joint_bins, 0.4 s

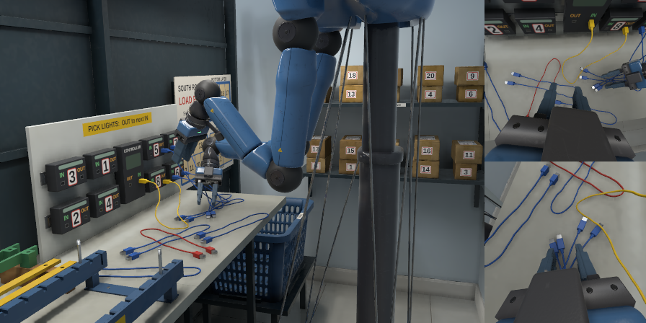R joints -1 10 84 40 -101 -104, 468 -69 51, -14 63 -76, 94 32 9, 40. L joints -11 0 139 3 -109 -3, 453 135 244, 48 -14 -87, -27 -96 0, 34. Torso joints 741. Base. Camera -189 1410 495, 33 -93 -19, -94 -33 -3

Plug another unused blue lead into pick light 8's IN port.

130 129 114 129 144 106 108 128 128 128 128 128 128 92 128 128 128 128
